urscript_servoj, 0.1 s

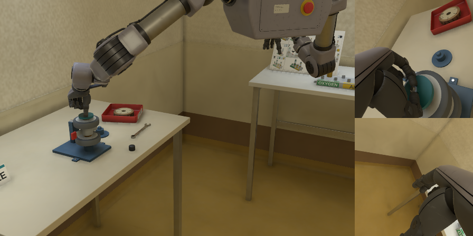R joints 15 17 115 15 -92 7, 522 -339 325, 0 0 -100, 100 0 0, 96, tips 15 -12 123, 26 105 124, 5 106 125, -16 106 122, -40 102 103. L joints -25 58 95 46 -32 14, 385 569 159, -1 1 -100, -100 -5 1, 2, tips 16 -34 108, 22 -58 109, 5 -43 68, -11 -40 60, -27 -38 55. Torso joints 653. Base. Camera -1126 723 737, 88 -31 -37, -33 -94 0
servoj([0.2605, 0.2896, 2.0064, 0.2684, -1.6052, 0.1202]) # right
rq_move(0) # right
set_thumb([0.015, -0.012, 0.123]) # right
set_index([0.026, 0.105, 0.124]) # right
set_middle([0.005, 0.106, 0.125]) # right
set_ring([-0.016, 0.106, 0.122]) # right
set_little([-0.040, 0.102, 0.103]) # right
servoj([-0.4298, 1.0080, 1.6624, 0.8107, -0.5660, 0.2452]) # left
rq_move(250) # left
set_thumb([0.016, -0.034, 0.108]) # left
set_index([0.022, -0.058, 0.109]) # left
set_middle([0.005, -0.043, 0.068]) # left
set_ring([-0.011, -0.040, 0.060]) # left
set_little([-0.027, -0.038, 0.055]) # left
set_torso([0.653])
set_base([0.000, 0.000, 0.0000])

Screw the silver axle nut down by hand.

servoj([0.2603, 0.2888, 2.0067, 0.2672, -1.6052, 0.1198]) # right
servoj([-0.4077, 1.0676, 1.6249, 1.1549, -0.5520, -0.1684]) # left
rq_move(254) # left
set_thumb([0.016, -0.037, 0.106]) # left
set_index([0.022, -0.053, 0.107]) # left
set_middle([0.005, -0.043, 0.065]) # left
set_ring([-0.011, -0.041, 0.057]) # left
set_little([-0.027, -0.038, 0.053]) # left
set_base([0.000, 0.000, 0.0005])
